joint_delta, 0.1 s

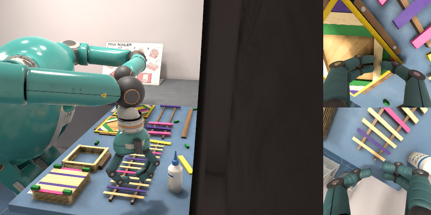R joints 71 104 -50 99 102 -80 -11, 456 -484 871, 1 1 -100, 88 47 1, 20, tips 0 -19 129, 12 18 131, -12 18 131. L joints 107 30 -75 108 -98 91 44, 386 -43 810, 2 3 -100, 55 -84 -1, 12, tips 0 16 129, 12 -13 131, -12 -13 131. Torso joints 386. Base. Camera 522 -1040 1272, 1 94 -34, 100 -1 0

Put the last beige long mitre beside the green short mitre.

R500500500500500500500501t500500500i500499500m500500500 L500499500500500500501488t500497498i500504497m500502499 B500500500
